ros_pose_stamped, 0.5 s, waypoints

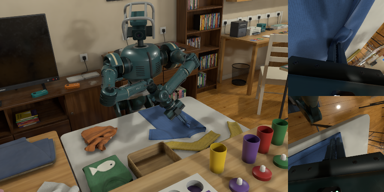R 231 58 782, -1 61 -79, -1 79 61, 5. L 496 15 786, 26 55 -80, -1 82 57, 3. Base. Camera 1433 -692 1496, -81 40 -42, 47 88 -6
right_pose: {position: {x: 0.2309, y: 0.0576, z: 0.7821}, orientation: {x: 0.009, y: -0.946, z: -0.325, w: 0.004}}
right_gripper: {position: 0.0047}
left_pose: {position: {x: 0.4956, y: 0.0147, z: 0.7864}, orientation: {x: 0.034, y: 0.947, z: 0.294, w: 0.124}}
left_gripper: {position: 0.0032}
base: {forward: 0.0000, left: 0.0000, turn_left: 0.000}

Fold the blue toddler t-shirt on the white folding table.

right_pose: {position: {x: 0.2311, y: 0.0542, z: 0.7855}, orientation: {x: 0.011, y: -0.957, z: -0.290, w: 0.005}}
right_gripper: {position: 0.0158}
left_pose: {position: {x: 0.4961, y: 0.0118, z: 0.7903}, orientation: {x: 0.025, y: 0.960, z: 0.254, w: 0.114}}
left_gripper: {position: 0.0162}
base: {forward: -0.0003, left: 0.0000, turn_left: 0.000}
